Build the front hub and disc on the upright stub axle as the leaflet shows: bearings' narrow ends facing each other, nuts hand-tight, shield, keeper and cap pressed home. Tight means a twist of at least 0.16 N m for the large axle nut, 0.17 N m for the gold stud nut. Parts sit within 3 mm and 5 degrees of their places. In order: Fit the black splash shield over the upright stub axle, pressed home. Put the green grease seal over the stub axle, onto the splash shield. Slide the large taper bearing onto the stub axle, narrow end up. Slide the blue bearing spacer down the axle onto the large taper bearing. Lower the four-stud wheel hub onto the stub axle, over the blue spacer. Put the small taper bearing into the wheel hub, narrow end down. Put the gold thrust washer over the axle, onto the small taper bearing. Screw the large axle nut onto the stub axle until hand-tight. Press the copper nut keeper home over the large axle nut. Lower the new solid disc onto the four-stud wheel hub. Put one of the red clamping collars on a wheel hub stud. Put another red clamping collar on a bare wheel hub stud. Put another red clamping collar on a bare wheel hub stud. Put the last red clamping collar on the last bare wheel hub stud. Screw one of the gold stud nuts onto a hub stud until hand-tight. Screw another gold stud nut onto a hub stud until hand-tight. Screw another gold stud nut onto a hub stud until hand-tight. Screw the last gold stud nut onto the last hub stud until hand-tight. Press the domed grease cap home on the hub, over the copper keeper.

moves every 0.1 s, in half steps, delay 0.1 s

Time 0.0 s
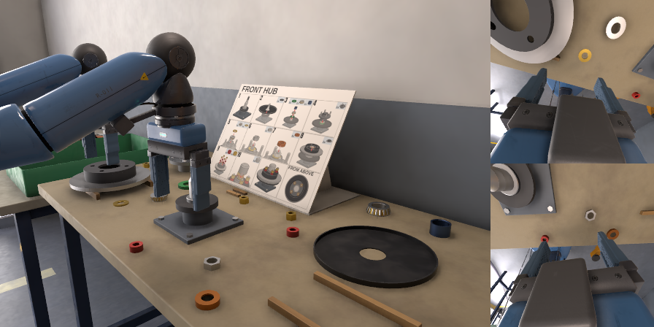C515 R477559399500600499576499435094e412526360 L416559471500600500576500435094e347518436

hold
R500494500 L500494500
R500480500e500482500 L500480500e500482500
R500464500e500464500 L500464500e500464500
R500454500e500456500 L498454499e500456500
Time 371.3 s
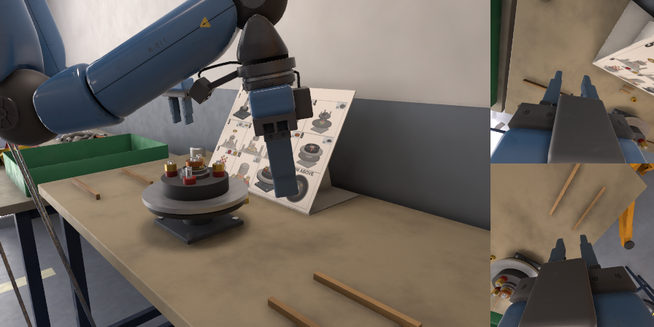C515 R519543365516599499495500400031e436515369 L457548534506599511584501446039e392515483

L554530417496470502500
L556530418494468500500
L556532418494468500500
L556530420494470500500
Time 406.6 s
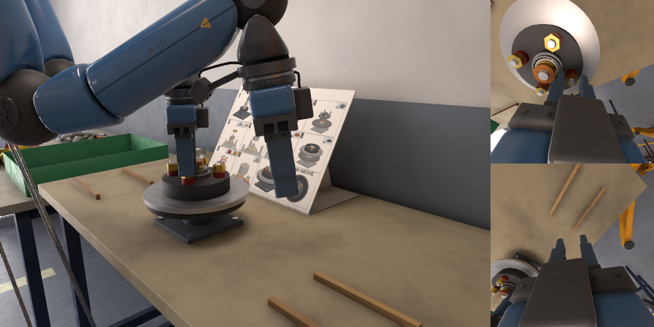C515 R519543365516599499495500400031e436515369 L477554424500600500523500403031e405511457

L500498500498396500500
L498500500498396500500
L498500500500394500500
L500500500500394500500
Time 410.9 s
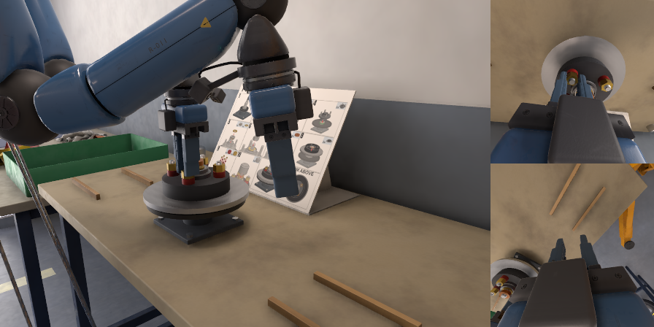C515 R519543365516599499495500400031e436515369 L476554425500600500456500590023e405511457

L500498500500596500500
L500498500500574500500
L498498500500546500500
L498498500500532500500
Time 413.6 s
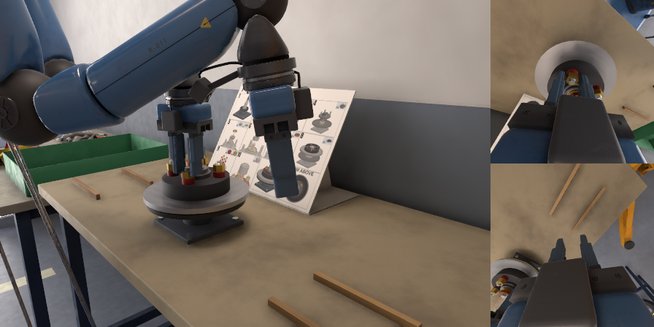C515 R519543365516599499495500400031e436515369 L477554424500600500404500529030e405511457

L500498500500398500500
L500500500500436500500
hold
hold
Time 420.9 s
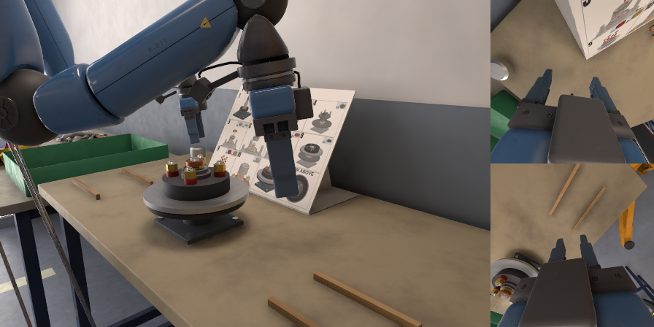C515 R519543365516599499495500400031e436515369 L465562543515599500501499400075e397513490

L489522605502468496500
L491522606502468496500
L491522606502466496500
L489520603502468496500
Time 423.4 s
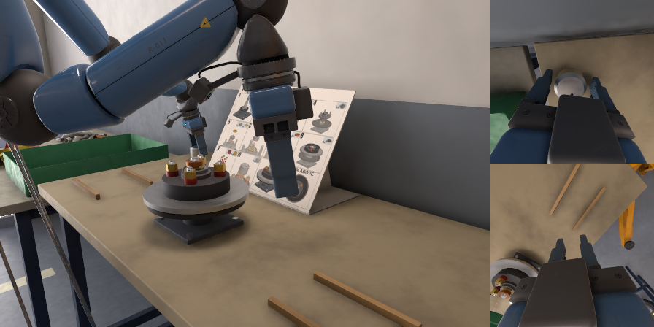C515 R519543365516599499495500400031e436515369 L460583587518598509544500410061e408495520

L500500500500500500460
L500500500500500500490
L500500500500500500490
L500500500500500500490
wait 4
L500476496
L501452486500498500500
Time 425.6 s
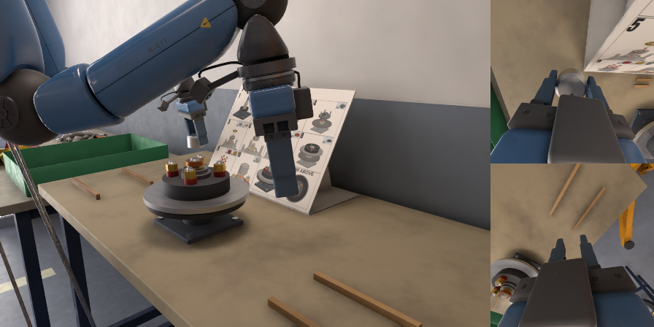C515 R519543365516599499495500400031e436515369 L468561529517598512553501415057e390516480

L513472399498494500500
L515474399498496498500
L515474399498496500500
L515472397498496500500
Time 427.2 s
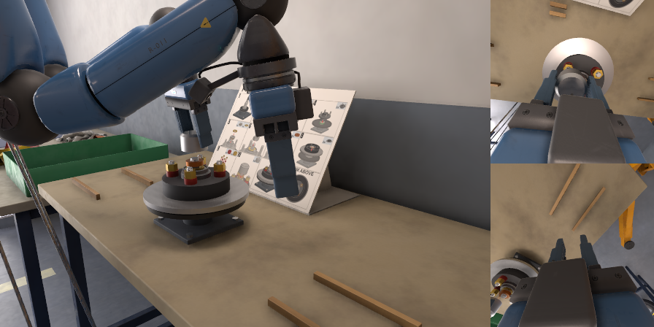C515 R519543365516599499495500400031e436515369 L480544442516598514566500425057e400513461

L503504480
L500500494
hold
hold
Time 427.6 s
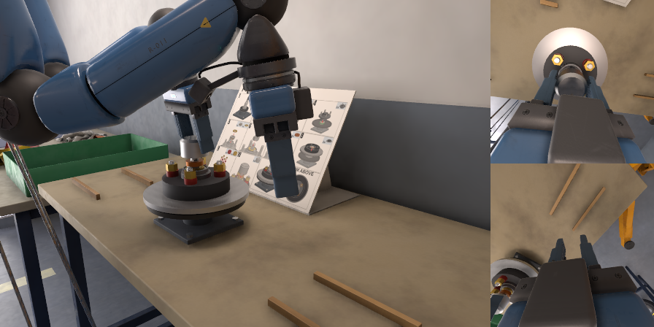C515 R519543365516599499495500400031e436515369 L480545438516598514566500425057e401513460

hold
L500508500
L502518500
L502524500
L500526500
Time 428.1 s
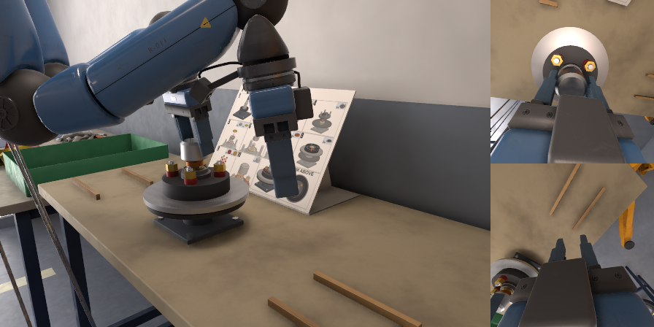C515 R519543365516599499495500400031e436515369 L480548438516598514566500425057e400513460

L498520500
L498514500
L500510500
L500508500
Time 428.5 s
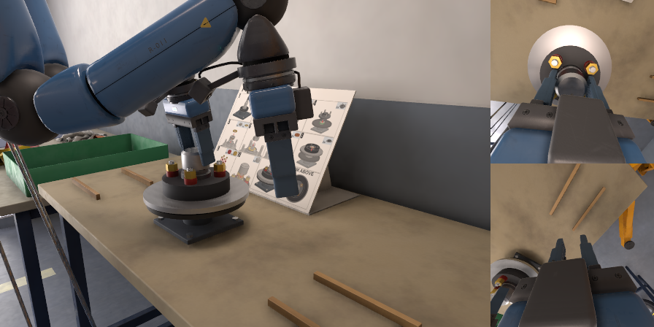C515 R519543365516599499495500400031e436515369 L480552438516598514566500425057e399513461

L500508500
L500508500
L500504500
hold
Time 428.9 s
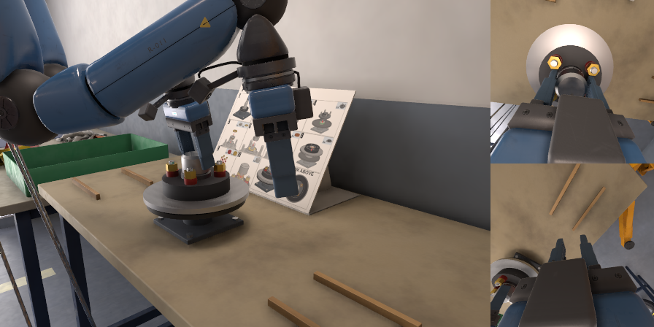C515 R519543365516599499495500400031e436515369 L480553438516598514566500425057e399513461

hold
L500508500
L500512500
L500516500
L502520500
hold
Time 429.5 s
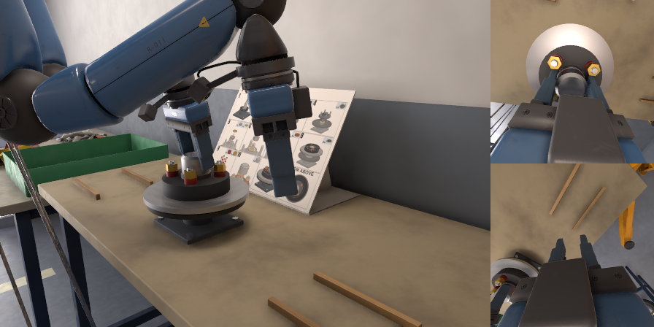C515 R518542365516599499495500400031e436515369 L480554438516598514566500425057e399513461

L502518500
L502510500
L502502500
L502498500
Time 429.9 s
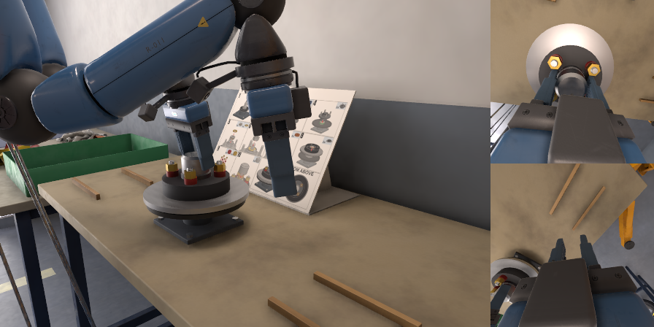C515 R518542365516599499495500400031e436515369 L480554438516598514566500425057e399513461

L502496500
hold
hold
L500500500
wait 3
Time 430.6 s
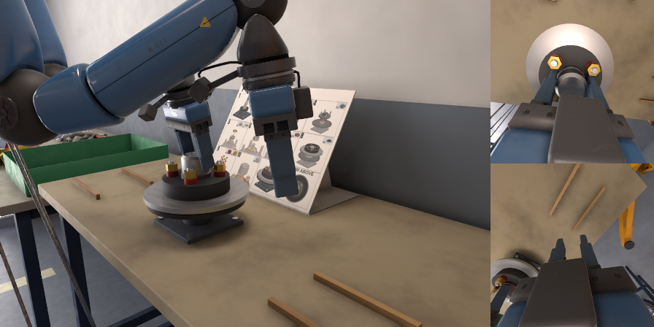C515 R519543365516599499495500400031e436515369 L480554438516598513566500425057e399513461

L500500500500500500511
hold
hold
hold
hold
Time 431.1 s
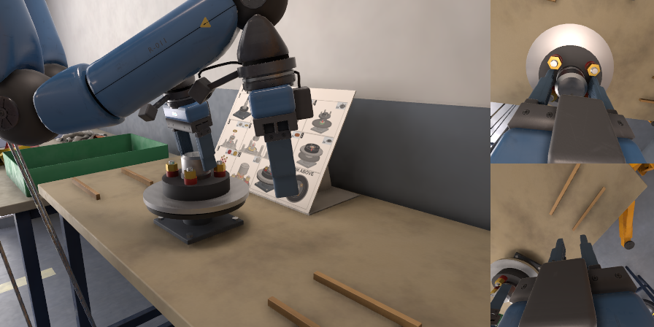C515 R519543365516599499495500400031e436515369 L480554438516598513566500425068e399513461

hold
L498468502
L494438506
L468446526
L438472550
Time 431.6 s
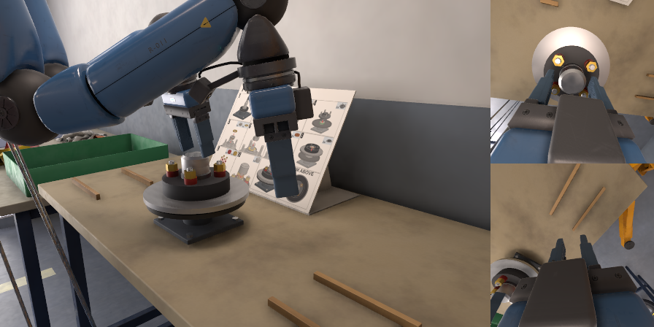C515 R519543365516599499495500400031e436515369 L479545439516598513566499424068e400513461

L424490561
L419498565
L417508565
L420516563
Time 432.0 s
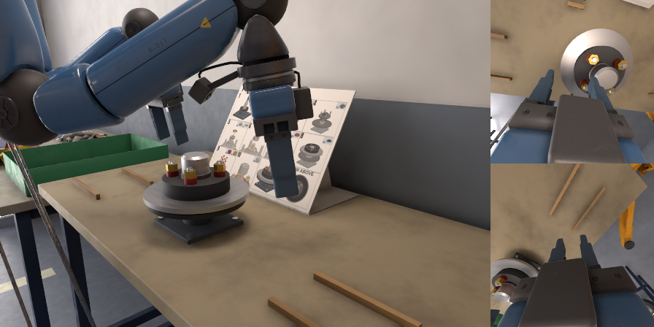C515 R519542365516599499495500400031e436515369 L460544455516598513566499424068e380517469

L426524559
L432526554
L443522544
L456516533
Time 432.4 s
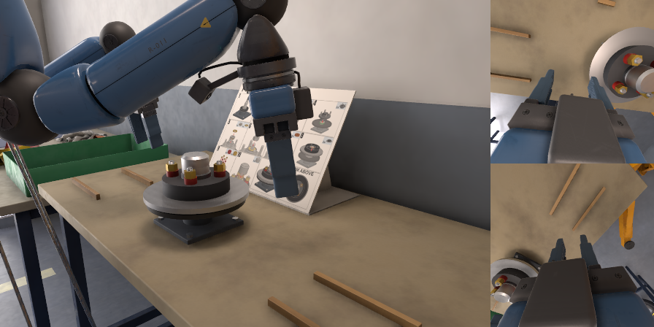C515 R519543365516599499495500400031e436515369 L445549466516598513566499424068e361516474

L475508518
hold
hold
L502502500
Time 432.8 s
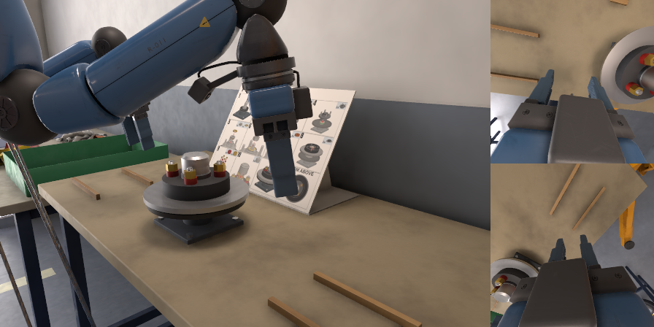C515 R519542365516599499495500400031e436515369 L442550469516598513566500424068e357515474

hold
hold
hold
hold
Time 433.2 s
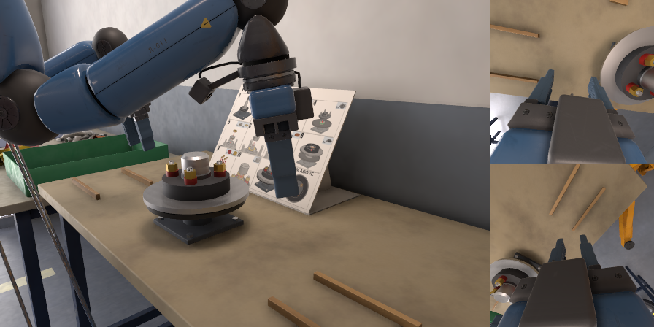C515 R519543365516599499495500400031e436515369 L442550469516598513566500425068e357515474

hold
hold
hold
hold
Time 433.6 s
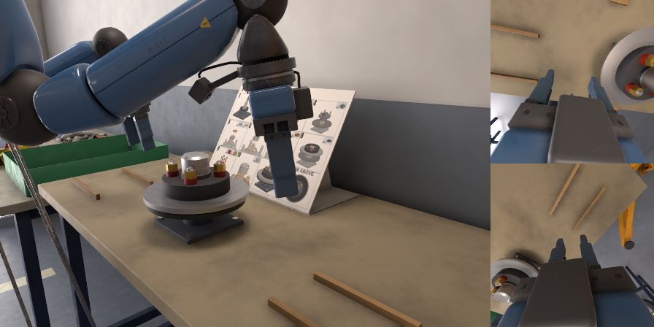C515 R519543365516599499495500400031e436515369 L442550469516598513566500425068e357515474

hold
hold
hold
hold
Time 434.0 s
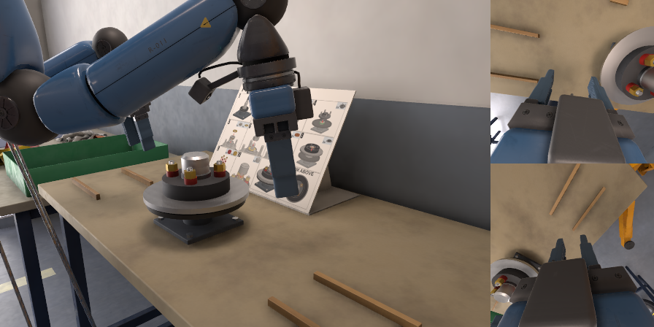C515 R519543365516599499495500400031e436515369 L442550469516598513566500425068e357515474

done
